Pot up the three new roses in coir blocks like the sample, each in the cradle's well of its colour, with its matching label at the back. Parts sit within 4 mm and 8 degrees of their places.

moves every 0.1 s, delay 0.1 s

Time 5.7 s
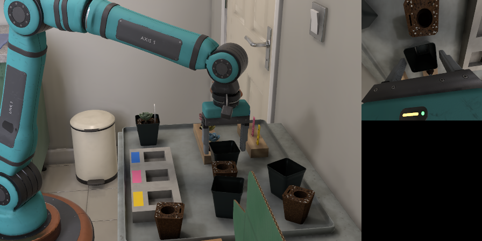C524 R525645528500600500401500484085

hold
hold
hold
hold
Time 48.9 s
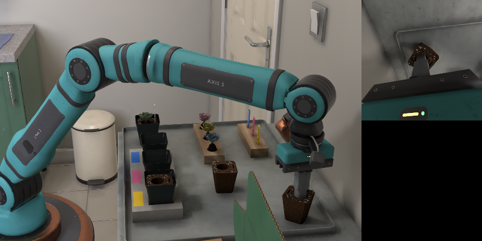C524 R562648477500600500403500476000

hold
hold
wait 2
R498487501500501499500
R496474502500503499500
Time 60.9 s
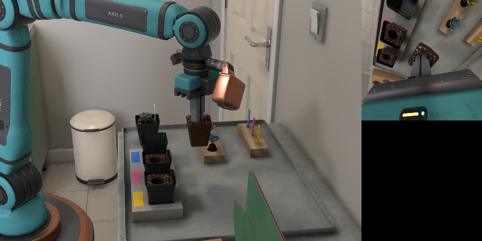C524 R505621519500600500566500575003

R443499537500497500500
R445503536500497500500
R450506533
R461510527500498501500
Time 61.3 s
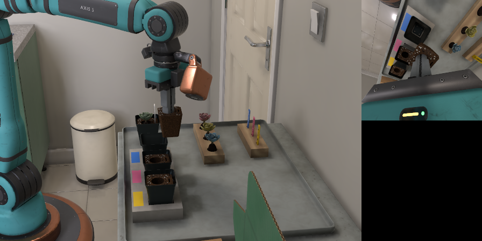C524 R488621531501600500564500577003

R472512519
R485510511
R492505505
hold
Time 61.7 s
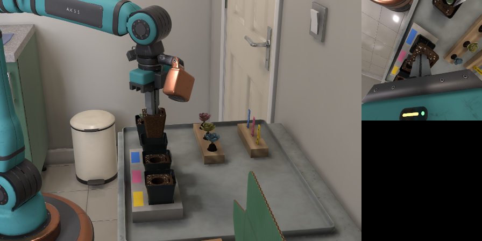C524 R479625537500600500563500578003

hold
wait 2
R499504500
R499512500500501499500
R499524500
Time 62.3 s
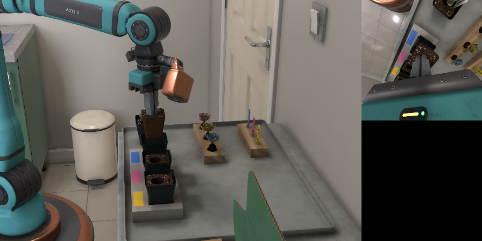C524 R479625537500600500563500578003

R499533501
R499539501
R499540501
R499535501
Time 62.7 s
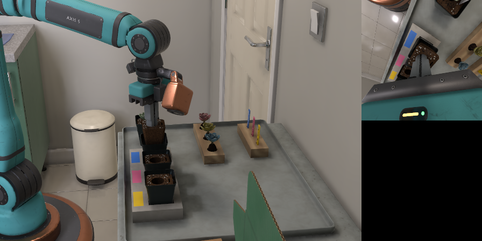C524 R479634537500600500564500577003

R499527501
R499516500
hold
hold
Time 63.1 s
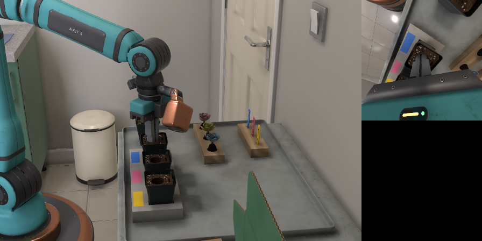C524 R479645537500600500564500577003

R499499501
hold
hold
R499498501500500500495
hold
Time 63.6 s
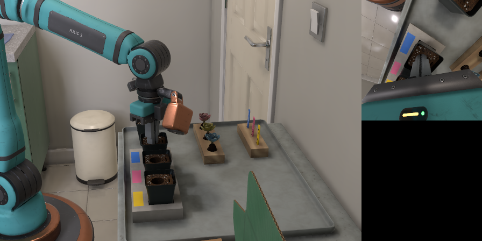C524 R479645537500600500564500577002

hold
hold
R499499500
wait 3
R499487501
R500475501
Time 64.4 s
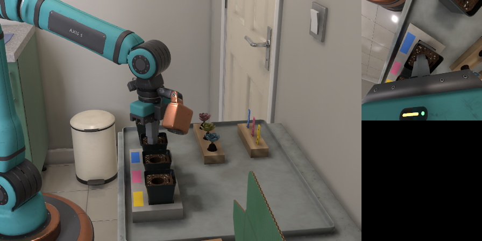C524 R479645537500600500564500577000

R503464504500501500500
R508462508500502500540
R522468518500505500540
R536476528500509500540
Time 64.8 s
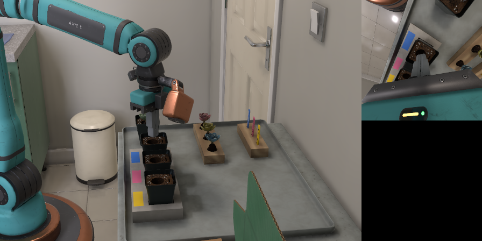C524 R480637537500600500564500577010

R549486537500512500523
R555492542500513500500
R557498544500514500500
R557503545500514500500
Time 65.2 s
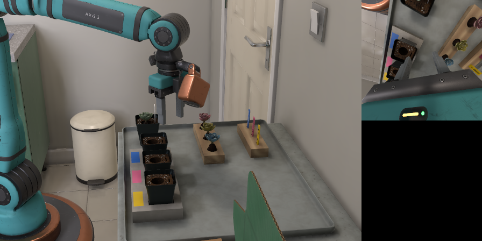C524 R493631547500600500572500569055

R554511542501513500500
R549519538501512499500
R536524528501509499500
R522525518
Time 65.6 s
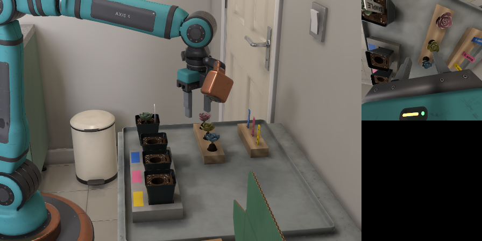C524 R511633560499600500582501558055

R510518509
hold
hold
hold
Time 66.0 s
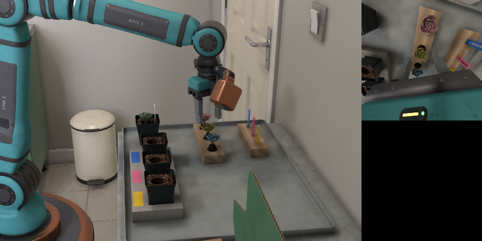C524 R517640565500600500584500554055

hold
hold
R497500500
R496502499499501500500
R495504499
